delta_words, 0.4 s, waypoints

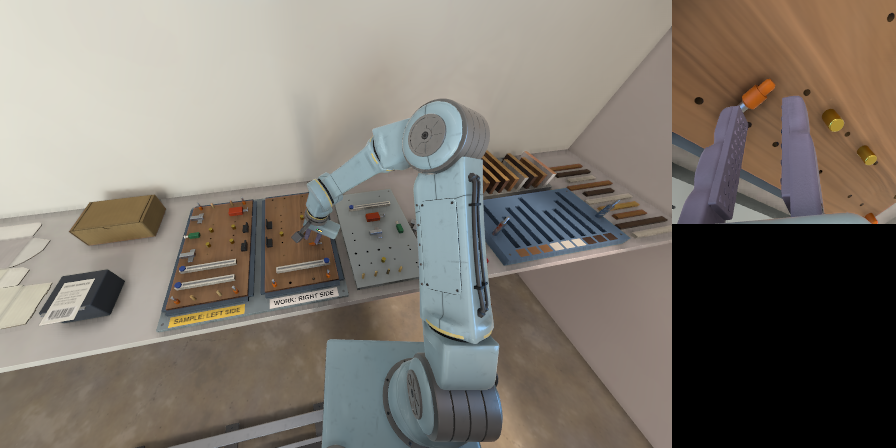R -86 595 458, -30 95 -3, -92 -28 29, 23. Base. Head 2 49. Camera 655, 0 76 65, 100 0 0

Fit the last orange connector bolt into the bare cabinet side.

R right 22 up 7 away 6 tipnear 16 cw 27 tipleft 19 close 2 E500500
